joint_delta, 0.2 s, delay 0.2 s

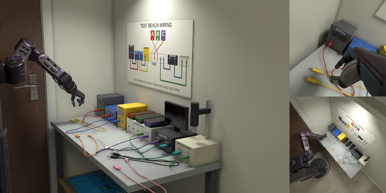R joints 111 1 125 120 -37 -46 -77, 408 -454 111, 28 11 -95, 36 -93 0, 11, tips 12 23 104, 13 56 105, 5 36 63, -8 34 56, -18 33 50. Torso joints 641. Base. Camera -1514 -351 523, 95 -25 -19, -26 -97 0

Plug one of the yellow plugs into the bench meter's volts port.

R400514535439562427433499t500500500i500500500m500501500r500500500l500500499 T501 B500500500
